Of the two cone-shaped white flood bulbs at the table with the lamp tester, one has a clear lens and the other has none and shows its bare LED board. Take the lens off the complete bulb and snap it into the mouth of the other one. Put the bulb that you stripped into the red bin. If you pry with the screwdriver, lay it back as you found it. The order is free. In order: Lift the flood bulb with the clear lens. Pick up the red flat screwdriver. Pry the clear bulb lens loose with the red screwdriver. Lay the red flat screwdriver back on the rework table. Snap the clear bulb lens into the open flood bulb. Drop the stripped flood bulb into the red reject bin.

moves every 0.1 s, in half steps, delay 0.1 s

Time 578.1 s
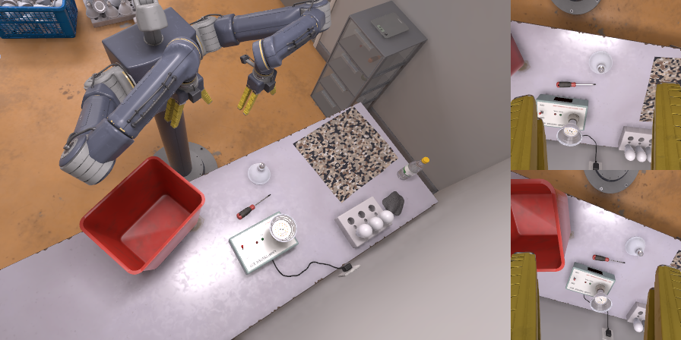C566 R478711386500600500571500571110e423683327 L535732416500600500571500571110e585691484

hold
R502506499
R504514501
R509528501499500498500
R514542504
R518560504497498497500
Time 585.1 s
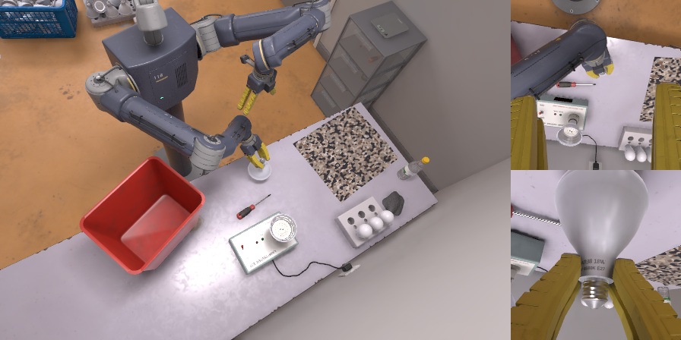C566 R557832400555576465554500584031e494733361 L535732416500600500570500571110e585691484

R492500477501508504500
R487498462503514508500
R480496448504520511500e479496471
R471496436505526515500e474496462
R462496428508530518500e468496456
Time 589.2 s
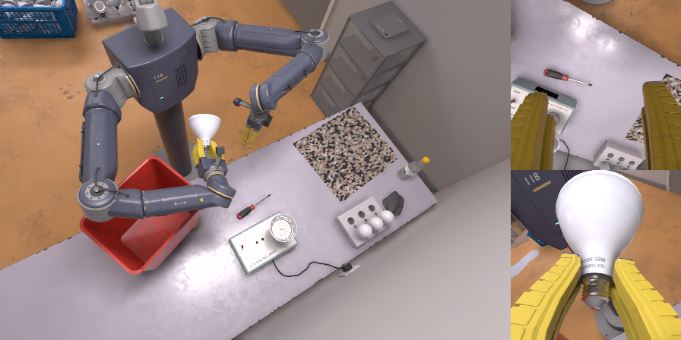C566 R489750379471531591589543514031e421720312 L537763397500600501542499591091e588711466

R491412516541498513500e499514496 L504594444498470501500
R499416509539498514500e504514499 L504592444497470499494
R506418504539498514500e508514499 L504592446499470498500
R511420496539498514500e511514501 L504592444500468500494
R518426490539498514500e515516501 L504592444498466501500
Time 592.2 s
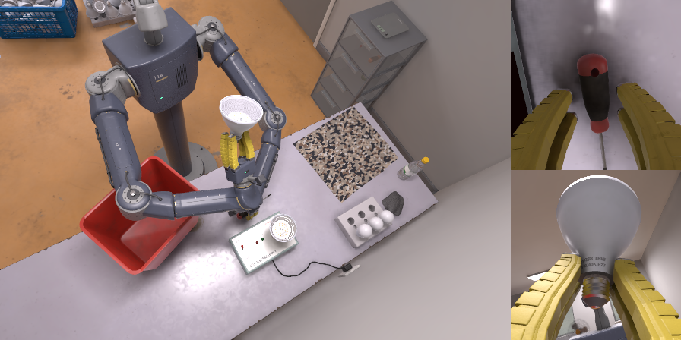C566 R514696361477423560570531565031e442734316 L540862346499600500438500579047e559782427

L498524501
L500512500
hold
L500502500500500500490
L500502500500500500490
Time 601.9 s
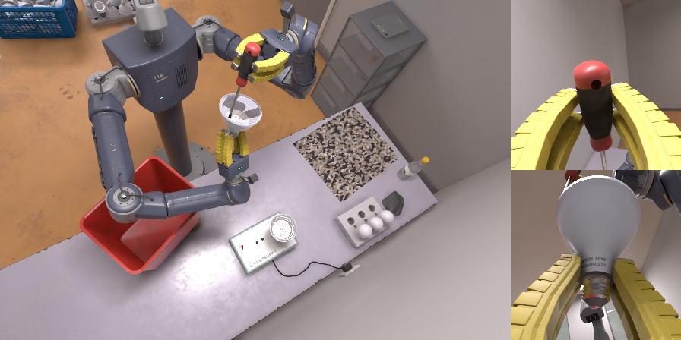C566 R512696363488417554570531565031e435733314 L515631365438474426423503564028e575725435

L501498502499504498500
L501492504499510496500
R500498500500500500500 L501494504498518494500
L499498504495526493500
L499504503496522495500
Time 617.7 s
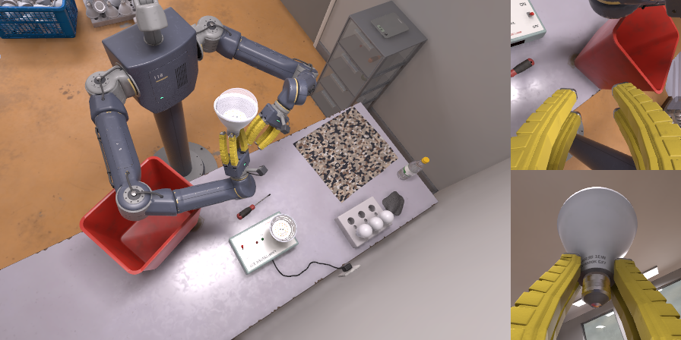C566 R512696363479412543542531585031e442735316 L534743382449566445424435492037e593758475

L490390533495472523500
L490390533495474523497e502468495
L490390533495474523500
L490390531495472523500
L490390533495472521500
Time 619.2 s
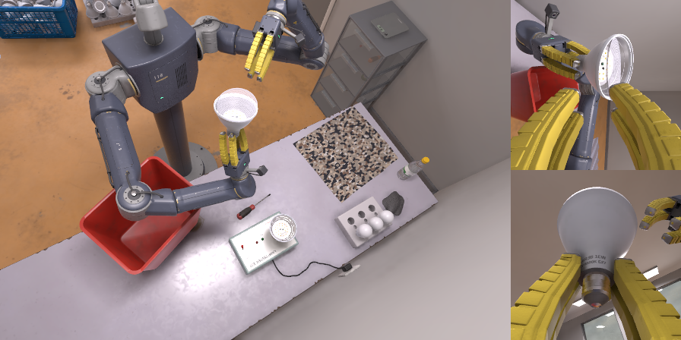C566 R512696363478412543542531585031e442735316 L525673396468538413476408469031e591721468

L493502481
hold
hold
hold
L492500488500498500500
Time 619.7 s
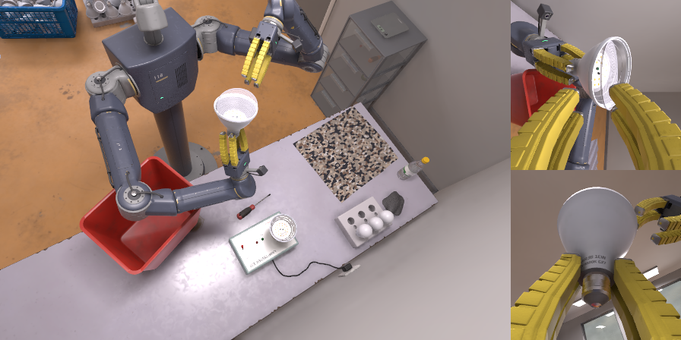C566 R512696363478412543542531585031e442735316 L523674391468538413477408469031e589720464

L485500474
L480502467500496500500
L483500470
L486496473500498500500
L490492476
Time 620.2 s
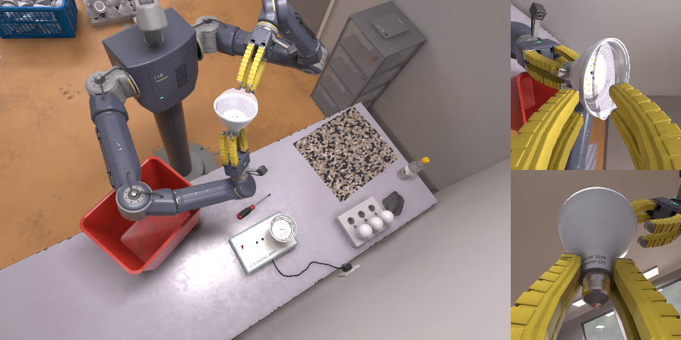C566 R512696363478412543542531585031e442735316 L520674385470538412477408468031e587718460

L492490482
L494486489
L495484491
L495482491
L494484489
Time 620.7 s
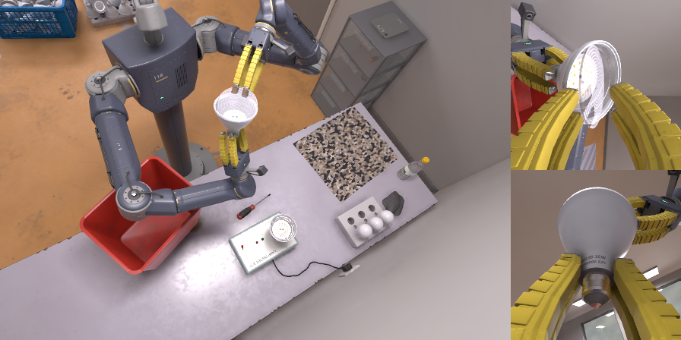C566 R512696363478412543542531585031e442735316 L518670381470538412477408468031e585714456

L494486489
hold
hold
hold
L500500500500500500469
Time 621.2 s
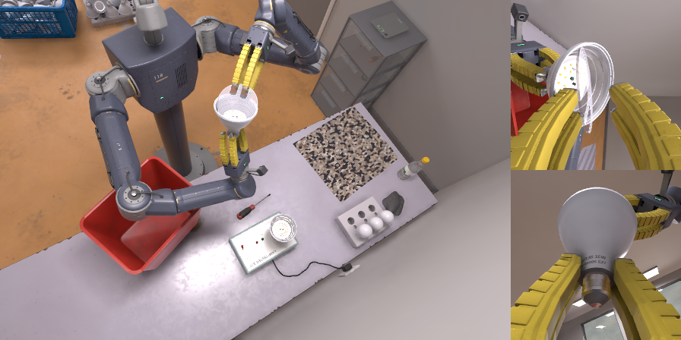C566 R512696363478412543542531585031e442735316 L517668379470538412477408468031e584713455

hold
hold
hold
hold
hold
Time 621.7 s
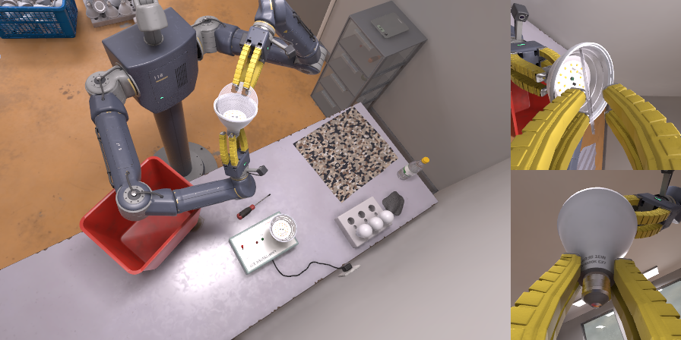C566 R512696363478412543542531585031e442735316 L517668379470538412477408468010e584713455

hold
hold
L500502500
L500506500
L503508501
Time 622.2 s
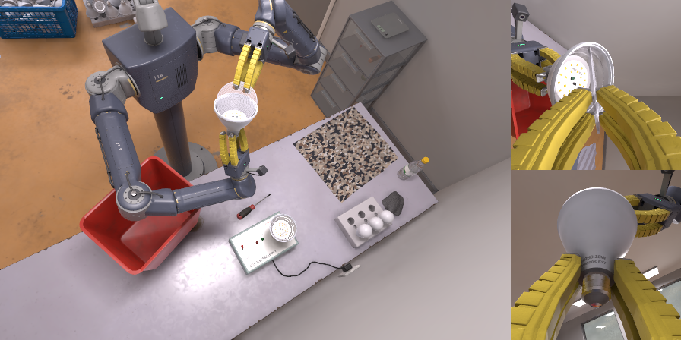C566 R512696363478412543542531585031e442735316 L517669379470538412477408468001e584713455

L503510501
L502512499
L500512500
L500508500
hold
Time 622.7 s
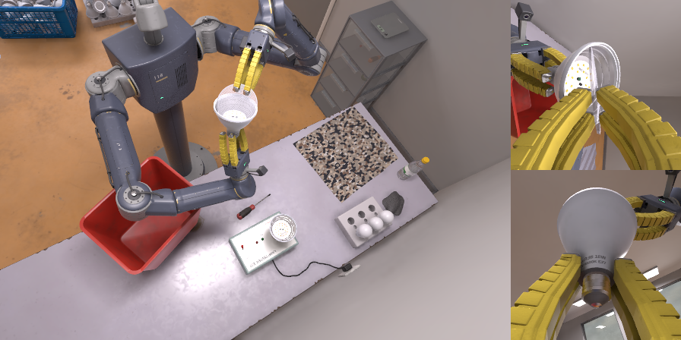C566 R512696363478412542542531585031e442735316 L517671379470538412477408468001e584715455

hold
hold
L499494503
L500486506
L504472518
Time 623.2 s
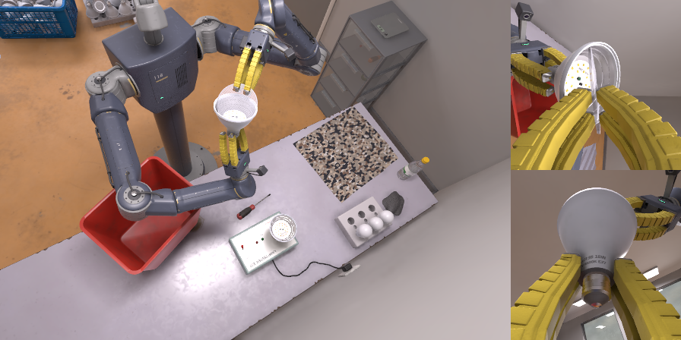C566 R512696363478412543542531585031e442735316 L517671380470538412477408468001e585715455

L508460529
L514454548
L520456565e507472540
R496508499496500499500 L533470582e516488554
R489520499490500497500 L543488589503498501500
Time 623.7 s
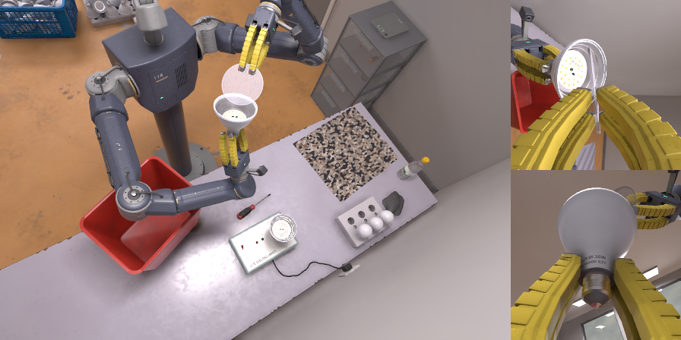C566 R512696363478412543542531585031e442735316 L521661391470538412477408468001e585708461

R482532502483502495500 L557508586504496501500
R472540510476502491500 L569522582509492501500
R458542519468502488500e471504489 L581530569511490502500
R448542528466502486500e464494487 L585534557513488502500
R440532542464502487500e457480487 L580544536513488502500
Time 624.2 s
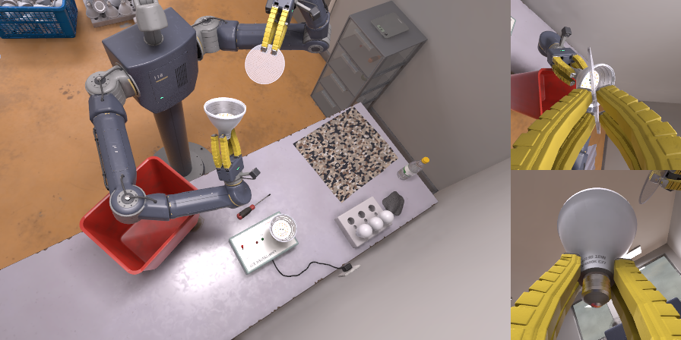C566 R504705365474424560545545577031e437738314 L538665412475542413481410462001e592712482

R437524551461502486500e454468489 L570556514511488501500
R435516556461502486500e452458489 L554570484509492501500
R435514556461502486500e451452492 L541582460506494500500
R432512555461502486500e449446494 L531590443504494501500
R435512552461502486500e448444497 L525594438
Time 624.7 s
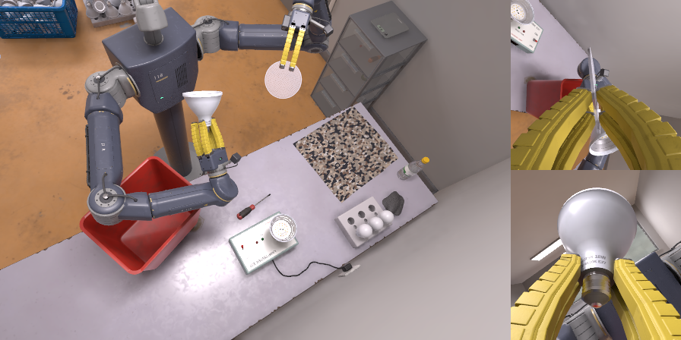C566 R486711380468454583554563556031e422727311 L553684408482549415486413453001e596727493

R437514549463502485500e447444499 L523596437503496501500
R439516544463502485500 L522596435504496501500
R444516539461502486500 L522594435
R445518532461502486500 L524594435502496499500
R449522524464502487500e448452508 L524596435503496501500
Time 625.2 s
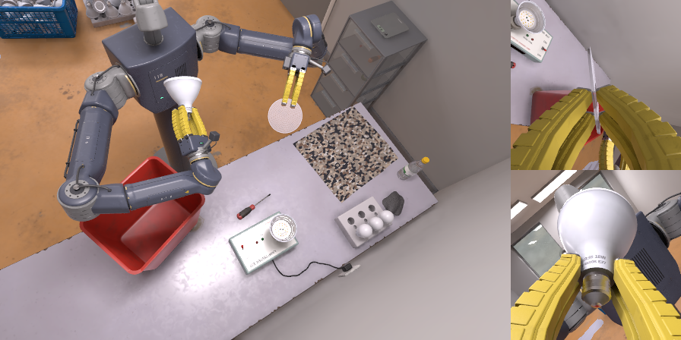C566 R472715390466485593562570534031e411716311 L559706393483551415487414451001e597742489

R451524517464502487500e448454509 L522594435504496501500
R452526508464500487500e449460511 L522596435
R453528499463498485500e451466511 L524596435502496499500
R456530488463496485500 L524596435502496499500
R457532481463494485500 L522594435503496501500
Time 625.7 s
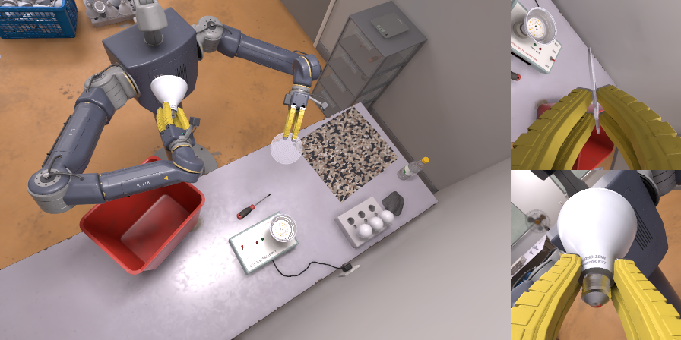C566 R459723392467523592572569509030e395704314 L566734375486553417489415448001e594761483

R457534475464494487500 L522596435503496501500e481560470
R459534468464492487500 L524596435502496499500e479558469
R461534461464492487500 L522594435502496499500e477554470
R465534455463492485500 L525594436504496499500e477550470
R470532445463490485500 L524596435504496501500
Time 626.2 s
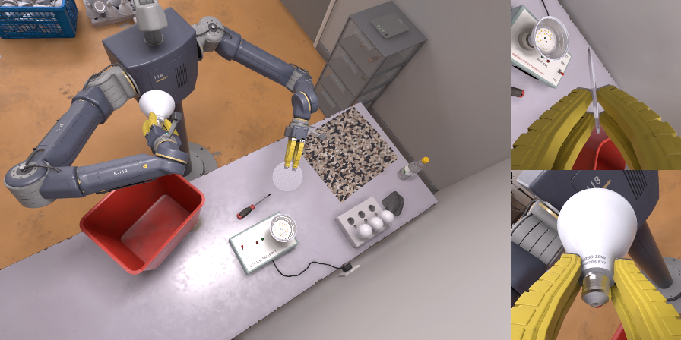C566 R449731384467552579579560494030e386702316 L571756359487555418491417446001e590773477

R474532437466490486500e468488511 L522594435502496499500
R478532429466490486500e468488511 L522594435502496499500
R479530427464490487500e468490511 L521592438502496499500
R482528424464490487500e470490510 L516588442502496499500
R484528419464490487500e469490513 L513586447500496500500
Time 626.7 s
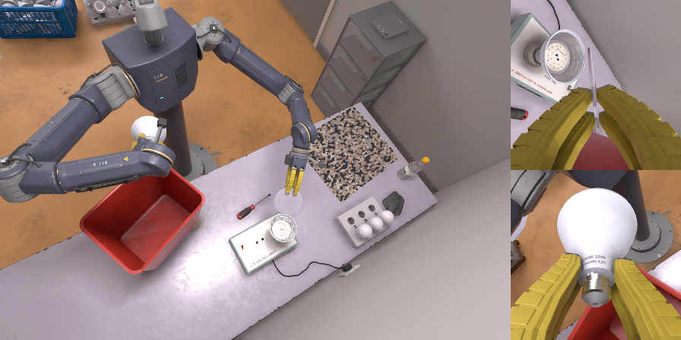C566 R443739367470577556587546484030e377699318 L576780343489557419492418443001e583785468

R489526413463490485500e470490512 L506574458
R495522406463492485500e473488514 L503558467500498500500
R501518398461492486500 L501540478
R501516394462490488500 L500524487
R505516392464490487500 L498512494
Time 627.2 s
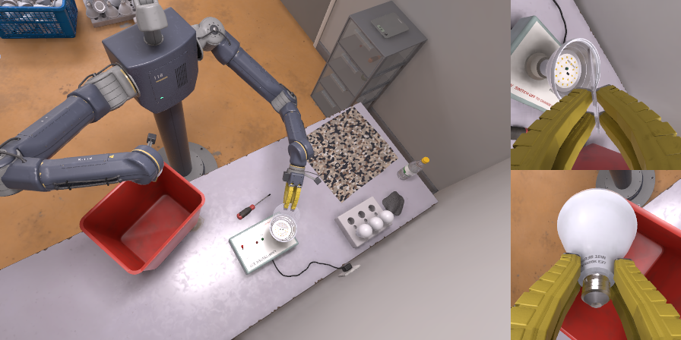C566 R441746341478595523594527478030e368697322 L578797334490558419493418443001e576793462

R505516392464490487500
R504514401466492486500
R503510416471492489500
R504508439478494493500
R503506461485496494500
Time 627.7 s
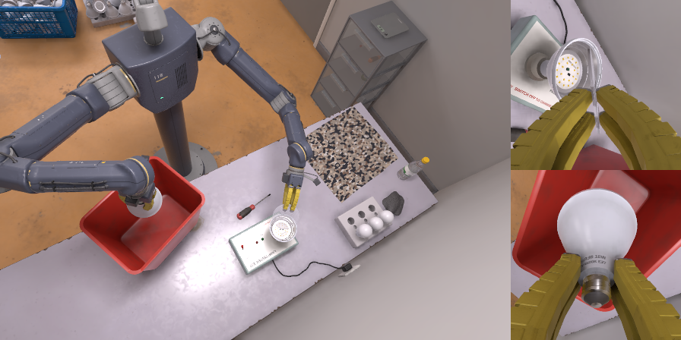C566 R442749319487599498597512479030e364698323 L577797333490558419493418443001e576794462

R502502480
L500500500
hold
hold
L500512494
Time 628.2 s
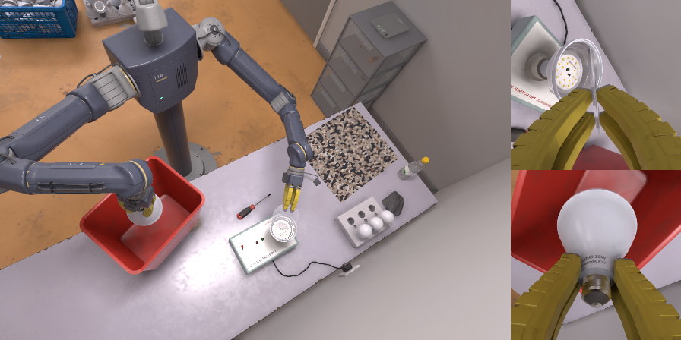C566 R442749315489599493598509480031e363698323 L578797333490558419493418443001e576794462

L500524487
L499540479
L498544477
L498538482
L500526487
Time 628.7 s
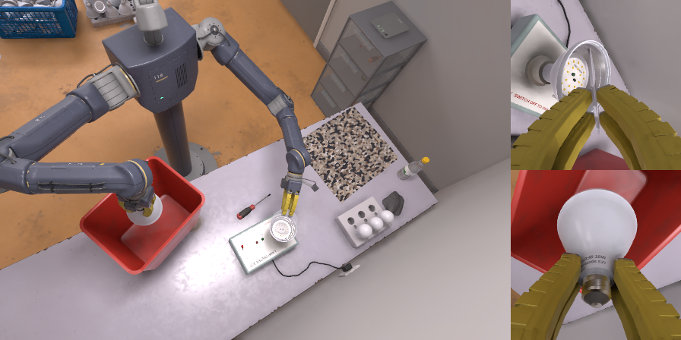C566 R442749315489599493598509480031e363698323 L577805329490558419493418443001e573796459

L500518494
L498510494500500500510
L499504496500500500507
hold
hold
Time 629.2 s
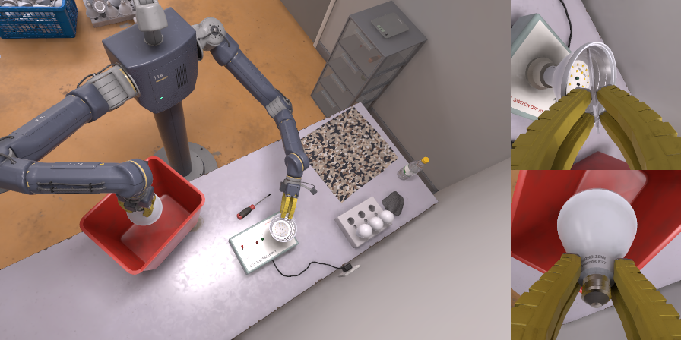C566 R442749315489599493598509480031e363698323 L577809327490558419493418443011e571798457

L501500502
L502498512496500499500
L504496524492500501511
L505498532
L505500532498500501531
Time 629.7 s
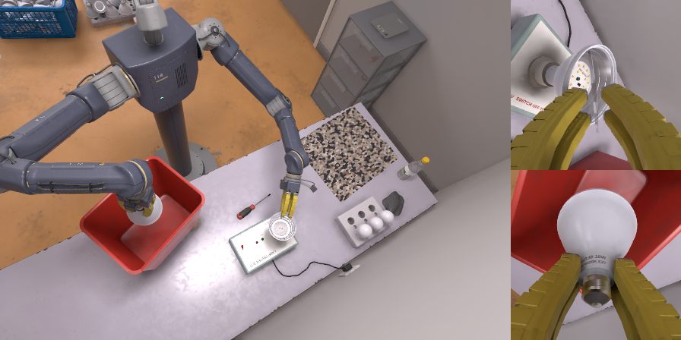C566 R442749315489599493598509480031e363698323 L578808331490555417494416445014e571800460

L502504525
L501508516500500500540
L501512508500500500540
L501514504500500500538
L501512502
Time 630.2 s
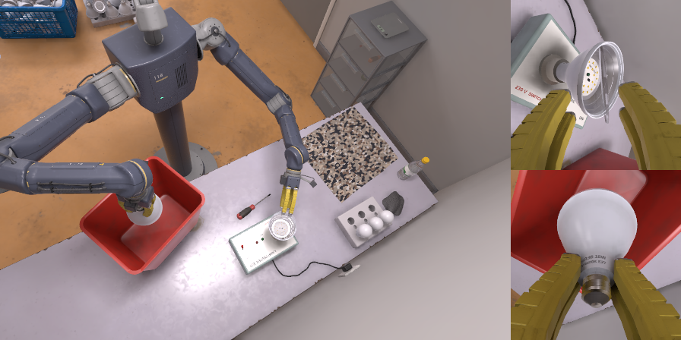C566 R442749315489599493598509480031e363698323 L578810335490555417494416446057e572802466

L500508500
L500504500
hold
hold
hold
L495514504492500496500
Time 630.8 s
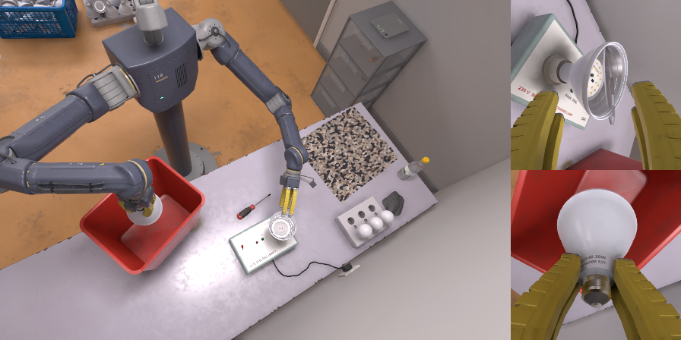C566 R442749315489599493598509480031e363698323 L578811336490555417494416446075e572803467

L493528509487502494500
L494536506
L499526498
L498524494
L499524496
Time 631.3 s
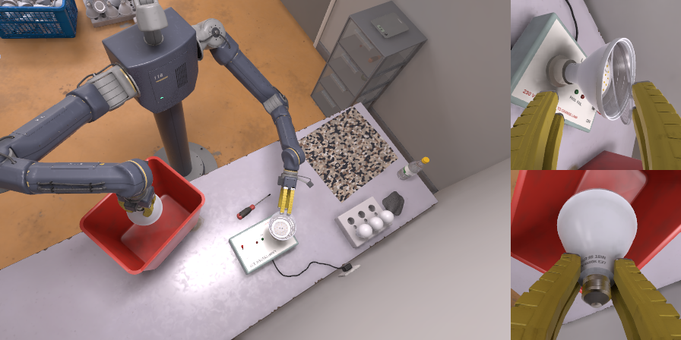C566 R442749315489599493598509480031e363698323 L577817336491550414491414451075e569808470

L501522496
L501516496
L501514496
L501512496
L500512494
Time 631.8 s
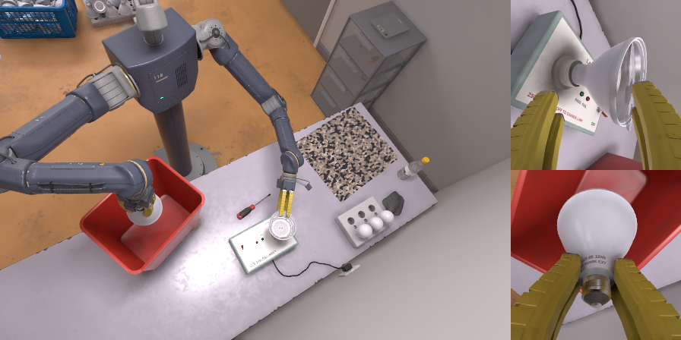C566 R442749315489599493598509480031e363698323 L577822335491550414491414451075e567810469

L498508494
L499506496
L501502496
L500494494
L499484490
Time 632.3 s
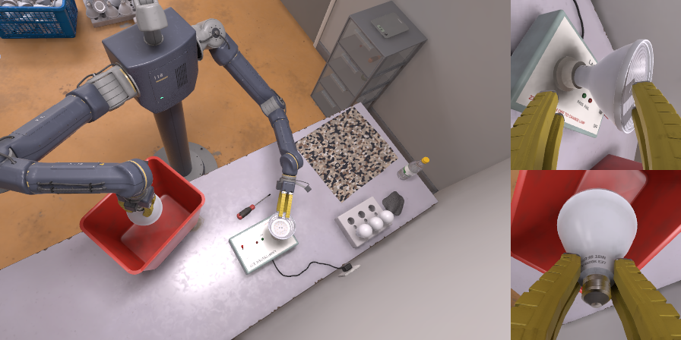C566 R442749315489599493598509480031e363698323 L577824334491550414491414450075e566811468

L497482484
L497486478
L498492482
hold
hold
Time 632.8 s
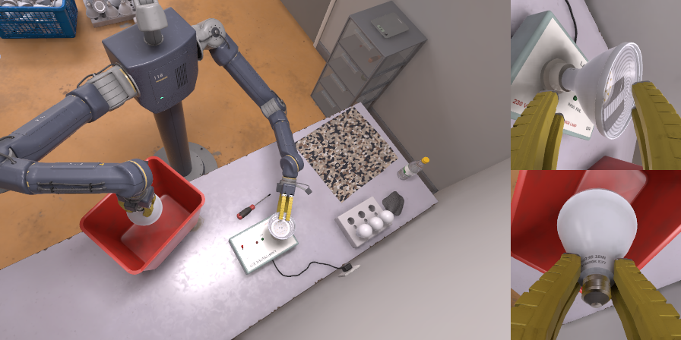C566 R442749315489599493598509480031e363698323 L576821330491550414491414450075e566809464

hold
L495508487495498498500
L493514475492498494500
L493516475
L499510485
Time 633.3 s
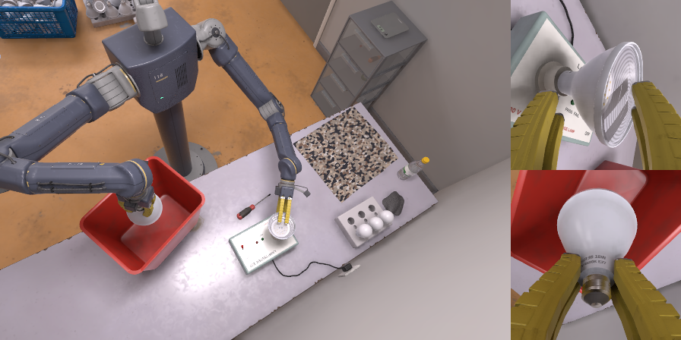C566 R442749315489599493598509480031e363698323 L576822326493548412489412453075e564810462

L501510496
L499510498
L500508500
L500508500
L502512499
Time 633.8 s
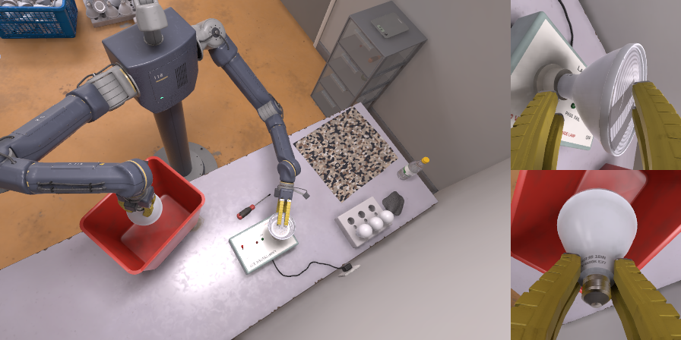C566 R442749315489599493598509480030e363698323 L576824325493547412489412454076e562811460

L502516499
L500520500
L500526500
L500532500
L502538499
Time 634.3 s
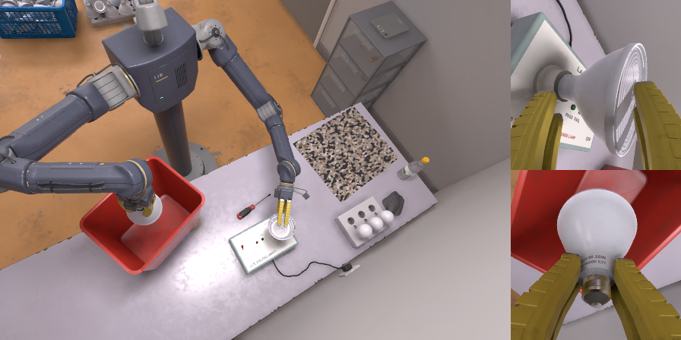C566 R442749315489599493598509480030e363698323 L576825325493545411489411456078e562812460

L502544499506500500507
L503548501
L501548502
L501546502
L501538502513498500500
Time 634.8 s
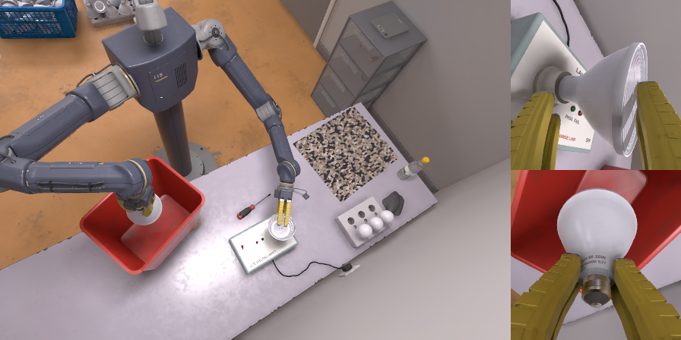C566 R442749316489599493598509480030e363698323 L576826325492542410489410459082e560813461

L501530502
L499518503
L499508503
L499502503
L499498503
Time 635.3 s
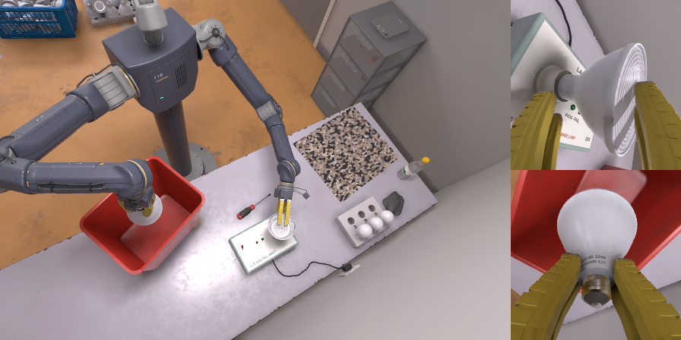C566 R442749315489599493598509480030e363698323 L576825325493545411489411455078e561812461

L499494504
L498490507
L501486516
L502484525
L503490520
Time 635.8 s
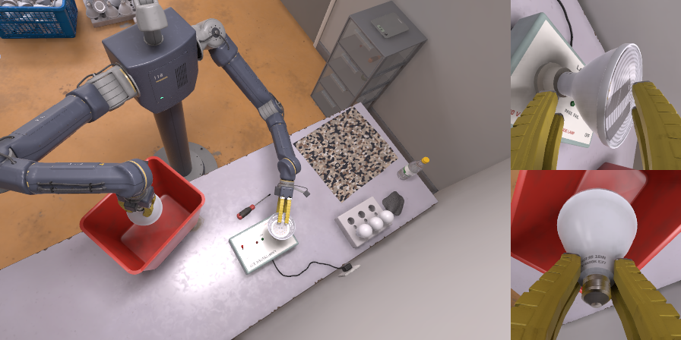C566 R442749315489599493598509480030e363698323 L576822328493547412489412454076e563811462

hold
hold
hold
R500512500 L499490504
R500528500 L499480511
R497552499 L502470525
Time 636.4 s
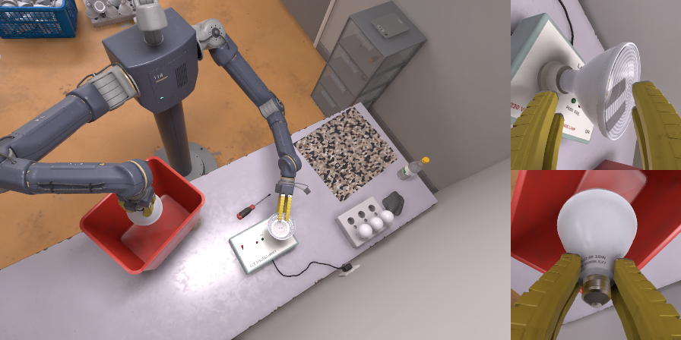C566 R442750315489599493598509480030e363699323 L576821330493547412489412454076e564811464

R495570498 L504464543
R492592496 L510460564
R492604496 L510458577
R493610498 L510462577
R493610498 L509468569
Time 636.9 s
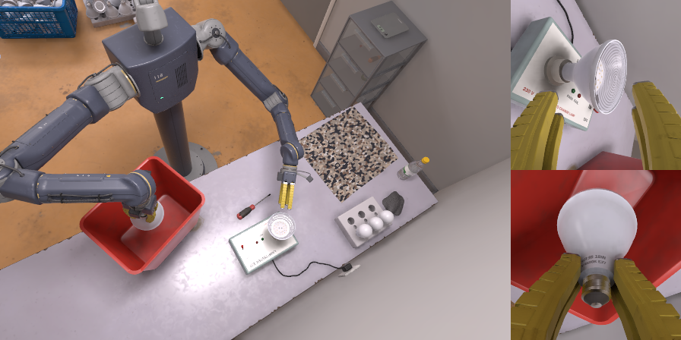C566 R441770314489599493598510480030e361709320 L577811342494547412489412454076e570809476

R492610496e499544490 L507480551
R492610496 L505486534
R492610496 L501494516
R492610496
R492610496
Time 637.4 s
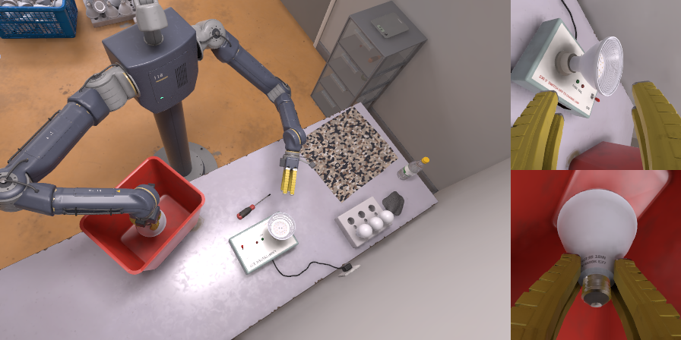C566 R439799314489599493597510480030e362721316 L579806354493547412489412454076e574808487

R492608496
R492604496
R492600496
R492588496498500501500
R495576498
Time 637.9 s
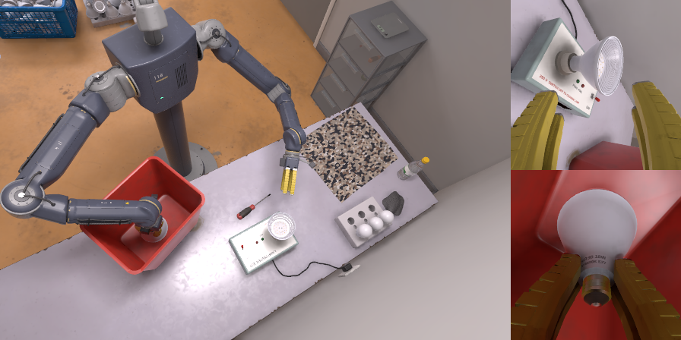C566 R437827313489599493598510480030e365734314 L579806354493547412489412454076e574808487

R497558497
R497542499e509514497
R497526499
R498516501
hold
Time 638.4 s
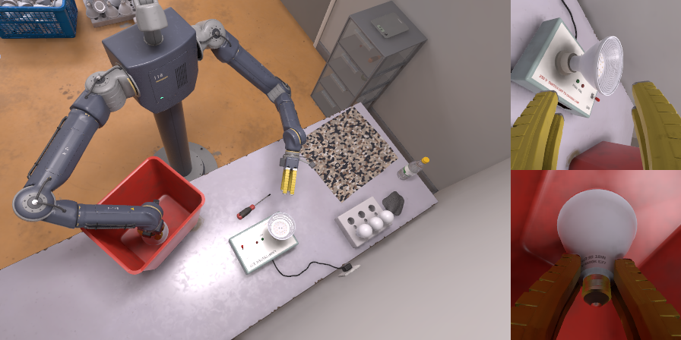C566 R436842312489599493597510480030e368740313 L579806354493547412489412454076e574808487

hold
hold
hold
R500500500500500500524
hold
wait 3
